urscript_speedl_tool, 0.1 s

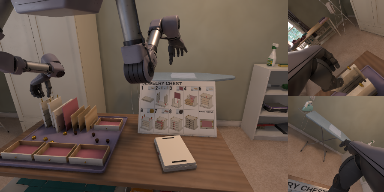R 167 138 924, 9 99 7, 34 -10 93, 96, tips 15 -37 107, 29 132 104, 5 133 105, -19 133 102, -45 125 81. L -587 314 895, 0 100 0, 97 0 -23, 28, tips 15 -25 124, 22 -68 125, 5 -68 125, -13 -68 122, -33 -69 110. Base. Camera 1329, -1 35 94, 100 2 0

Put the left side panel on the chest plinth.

speedl(in_tool([-0.002, 0.004, 0.006, -0.02, 0.01, 0.02]), a=5) # right
rq_move(0) # right
set_thumb([0.000, 0.000, 0.000]) # right
set_index([0.000, 0.000, 0.000]) # right
set_middle([0.000, 0.000, 0.000]) # right
set_ring([0.000, 0.000, 0.000]) # right
set_little([0.000, 0.000, 0.000]) # right
speedl(in_tool([0.000, 0.000, 0.000, 0.00, 0.00, 0.00]), a=5) # left
rq_move(181) # left
set_thumb([0.000, 0.000, 0.000]) # left
set_index([0.000, 0.000, 0.000]) # left
set_middle([0.000, 0.000, 0.000]) # left
set_ring([0.000, 0.000, 0.000]) # left
set_little([0.000, 0.000, 0.000]) # left
set_base([0.000, 0.000, 0.00])
